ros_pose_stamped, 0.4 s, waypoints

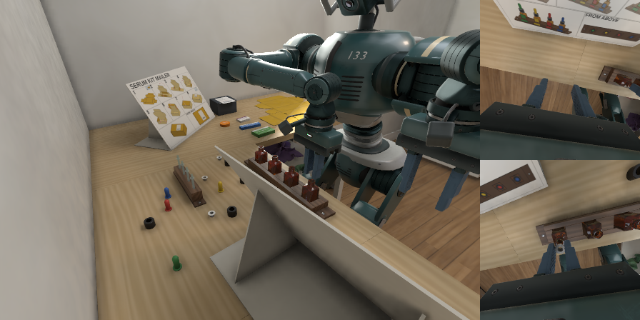R 298 122 111, 1 0 -100, -1 -100 0, 18. L 292 362 193, 1 0 -100, 0 -100 0, 47. Base. Camera 708 501 454, -41 -77 -49, -87 49 -4
right_pose: {position: {x: 0.2982, y: 0.1223, z: 0.1113}, orientation: {x: 1.000, y: -0.003, z: 0.004, w: 0.001}}
right_gripper: {position: 0.0180}
left_pose: {position: {x: 0.2919, y: 0.3619, z: 0.1934}, orientation: {x: -1.000, y: -0.002, z: -0.004, w: 0.001}}
left_gripper: {position: 0.0474}
base: {forward: 0.0000, left: 0.0000, turn_left: 0.000}

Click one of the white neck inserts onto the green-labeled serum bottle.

right_pose: {position: {x: 0.2980, y: 0.1226, z: 0.1070}, orientation: {x: 1.000, y: -0.004, z: 0.003, w: 0.000}}
right_gripper: {position: 0.0104}
left_pose: {position: {x: 0.2919, y: 0.3618, z: 0.1935}, orientation: {x: -1.000, y: -0.002, z: -0.004, w: 0.001}}
